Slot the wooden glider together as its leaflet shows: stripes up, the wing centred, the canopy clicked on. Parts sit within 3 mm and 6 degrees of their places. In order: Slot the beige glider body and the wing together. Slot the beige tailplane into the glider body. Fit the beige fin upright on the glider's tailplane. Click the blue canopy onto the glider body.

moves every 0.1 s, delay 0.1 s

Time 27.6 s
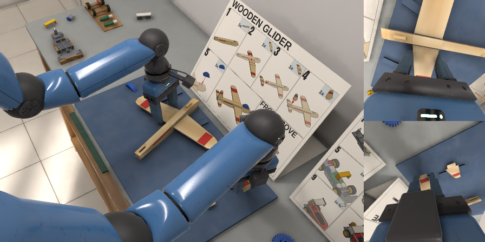C550 R532689358498600507405501468029e473637301 L487698422510599491438499421057e414640384

R440501505500491501500
R437505505500491501500
R437507505501492501500
R438508505501492501500
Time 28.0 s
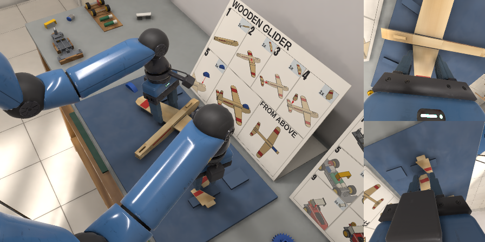C550 R507689360497600507410500456029e459643295 L487698422511599491439499421057e414640384

R440509506500492501500
R447509508500493501500
R455509509501493501500
R467510510501494501500
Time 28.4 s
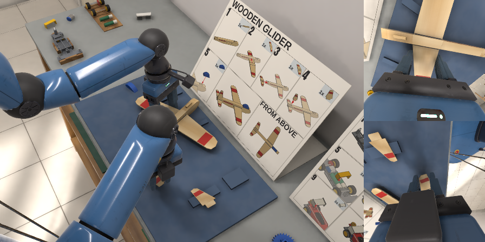C550 R481692363496600507416500446029e449646288 L487698422511599491439499421057e414640384

R479510512500495501500
R492510512500497501500
R502508510
R505505508
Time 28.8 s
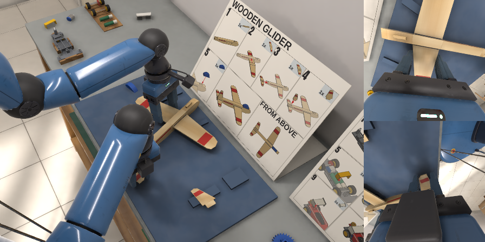C550 R471697368495600507420500440029e447646289 L487698422510599491439499421057e414640384

R504503505
hold
R501500501
hold
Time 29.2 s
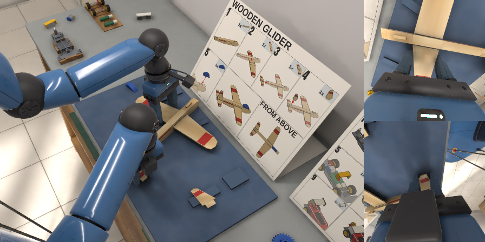C550 R473698370494600507420500440029e448645291 L487698422511599491439499421057e414640384

R500500500
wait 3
R501500501
R502500502
R502499503
R503499503
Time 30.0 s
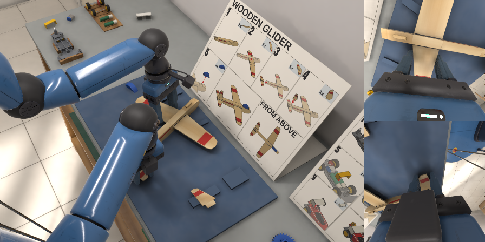C550 R473698370494600507420500440029e448645292 L487698422510599491439499421057e414640384

R504500504
R504501505
R505500506
R506499508
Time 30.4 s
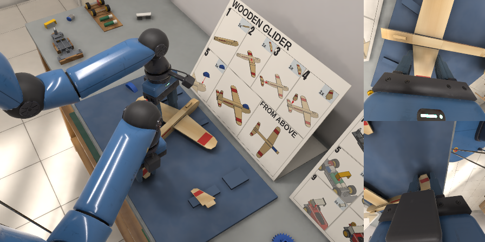C550 R475698372494600507420499440029e449645294 L487698422511599491439500421057e414640384

R506500508
R506500508
R506500508
R506500507
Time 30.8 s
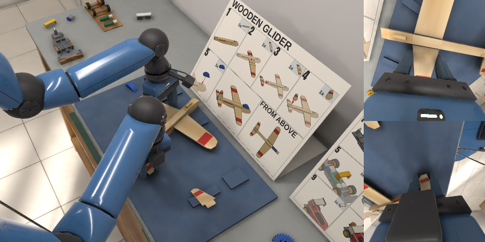C550 R477698376494600507420500440029e451644297 L487698422511599491439500421057e414640384

R505500506
R505500506
R504500505
R502500503
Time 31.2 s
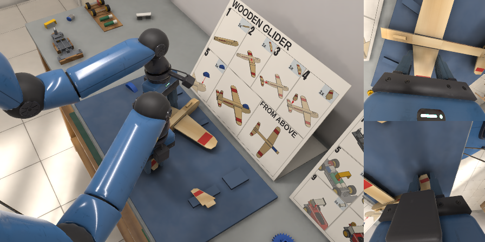C550 R480698378494600507420500440029e452643300 L487698422511599491439500421057e414640384

hold
R501500501
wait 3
R501500501
hold
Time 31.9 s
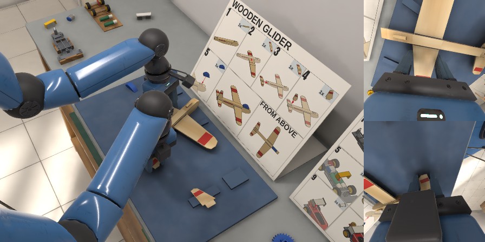C550 R480698379494600507420500440029e453642301 L487698422511599491439500421057e414640384

R501500501
R500500501500500500515
R500500501500500500512
hold
hold
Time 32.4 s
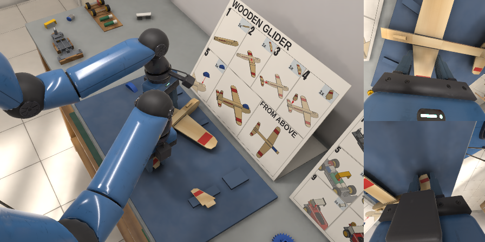C550 R480698379494600507420499439029e453642302 L487698422510599491439500421057e414640384

R500500500
hold
R500498499
R500492499
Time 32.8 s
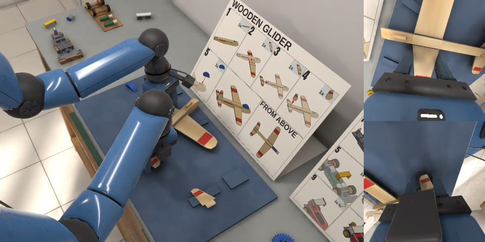C550 R480698380494600507420500440041e453642302 L487698422511599491439500421057e414640384

R502485499500500500493
R509481494499499499500
R517482488498498499500
R528487480498497498500
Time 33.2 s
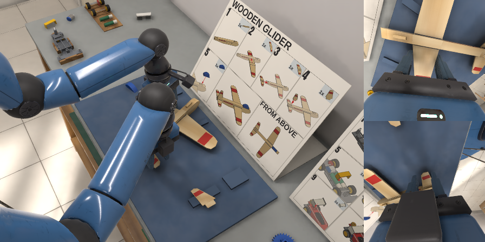C550 R483692378495600506421500439034e454642302 L487698422511599491439500421057e414640384

R536492475497497498500
R535496475497497498500
R531499478498497498500
R524503483498498498500
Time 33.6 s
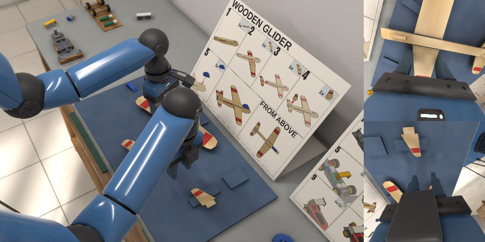C550 R498689367498600503424500435034e457642299 L487698422510599491439499421057e414640384

R518506488498499498500
R511508493499499498500
R505508496499499499500
R502507498
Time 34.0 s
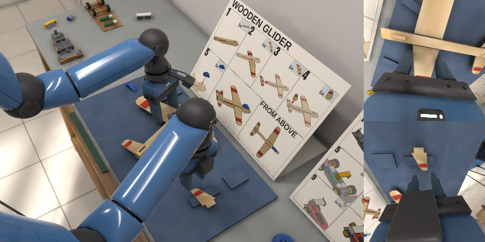C550 R504691363500600501425500434034e459642298 L487698422510599491439499421057e414640384

R501506500
hold
hold
hold
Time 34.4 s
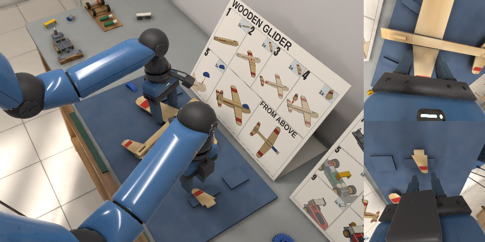C550 R505693362500600500425500433034e459642298 L487698422511599491439499421057e414640384

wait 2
R499507499
R499513499
R500514499
R500512500
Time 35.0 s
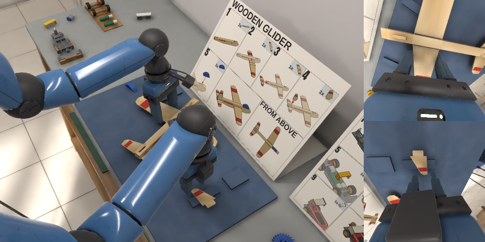C550 R505696362500600500425500433034e458643297 L487698422511599491439499421057e414640384

R500510500
R500507500
R500503500
R500501500
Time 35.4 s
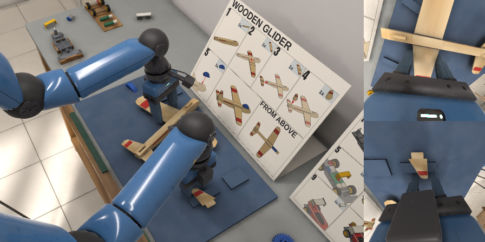C550 R505701362500600500425500433034e458643297 L487698422510599491439499421057e414640384

R500500500500500500466
hold
hold
hold
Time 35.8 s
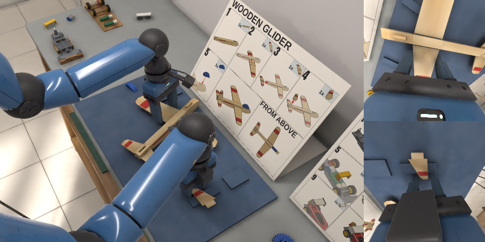C550 R505701362500600500425500433025e458643297 L487698422510599491439499421057e414640384

hold
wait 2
R500497500
R500494500
R500490500
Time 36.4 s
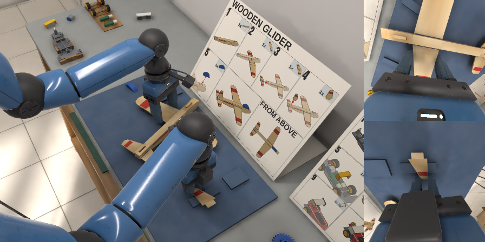C550 R505701362500600500425500433019e458643297 L487698422510599491439499421057e414640384

R500486500
R500486500
R500488500
R500493500
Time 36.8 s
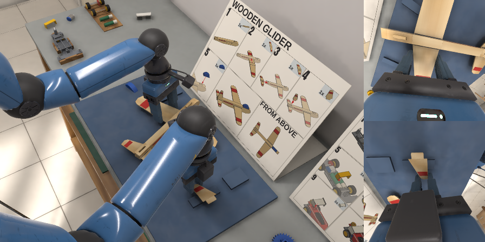C550 R505695362500600500425500433019e458643297 L487698422510599491439499421057e414640384

hold
hold
hold
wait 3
R499493501502500501500
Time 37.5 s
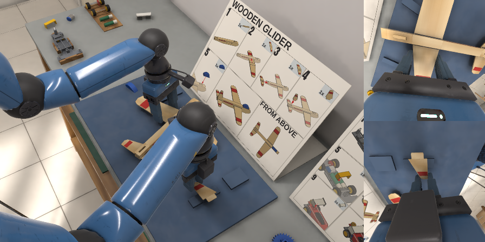C550 R505694362500600500425500433019e459642297 L487698422510599491439499421057e414640384

R497486502504499502500
R493485505508497505500
R488486510514496509500
R483486514519495514500
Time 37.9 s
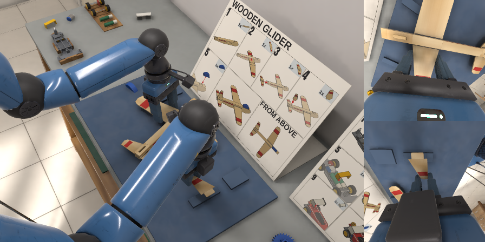C550 R502688364494599510427502431019e458643296 L487698422511599491439499421057e414640384

R480486516522494516500
R478486517523494517500
R475486518524494519500
R474485519523494520500
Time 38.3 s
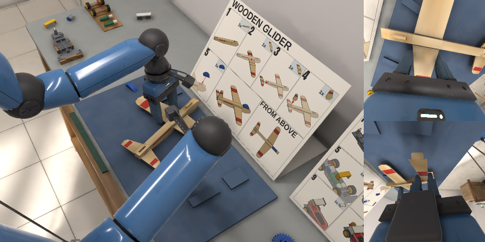C550 R493682371469587539432509427019e458644291 L487698422510599491439499421057e414640384

R473486519523494520500
R473486518522494520500
R474486517522494520500
R476487516521494521500
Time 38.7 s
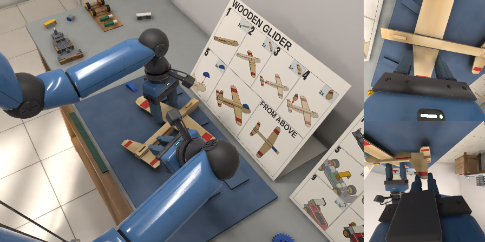C550 R481676379442556560436514424019e457645289 L487698422510599491439499421057e414640384

R478489514520494521500
R481492511519494521500
R485495508517495519500
R488500506513496515500
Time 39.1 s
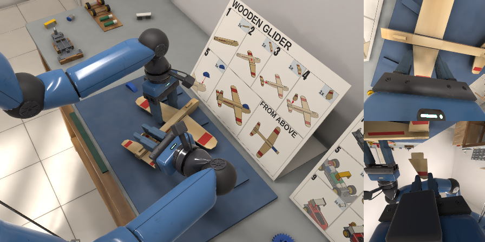C550 R472671385425515564438517423019e460643292 L487698422510599491439499421057e414640384

R492504505508497510500
R496508503504498505500
R498511501
R499510500500500500500
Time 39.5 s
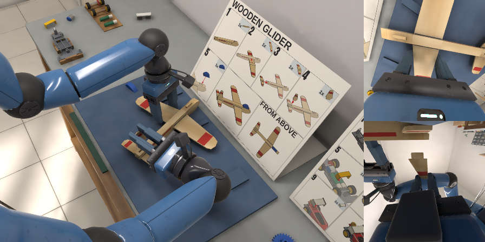C550 R469674386422498562439517423019e465641298 L487698422510599491438499421057e414640384

R500507500
R500503500
hold
hold
hold
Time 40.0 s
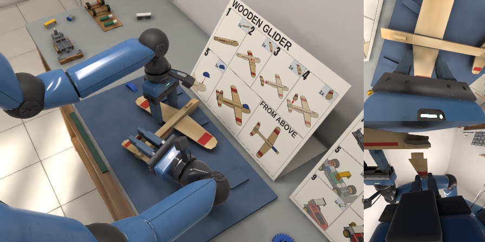C550 R469676386422498562439518423019e466640299 L487698422510599491439499421057e414640384

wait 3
R500502499
R500503499
R500504500
R500504500
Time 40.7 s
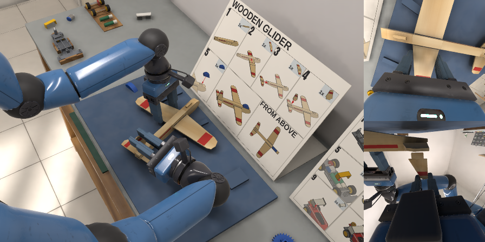C550 R469677386422498562439517423019e466640299 L487698422510599491439499421057e414640384

R499504500
R500504500
R500504500
R500504500
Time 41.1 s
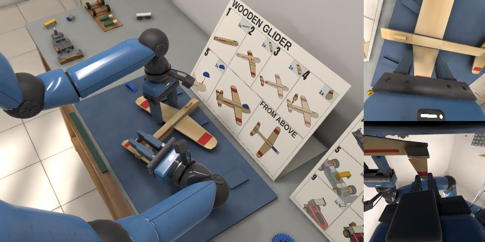C550 R469679386422498562439518423019e467639300 L487698422510599491439499421057e414640384

R500504500
R500504500
R500503500
R499502500
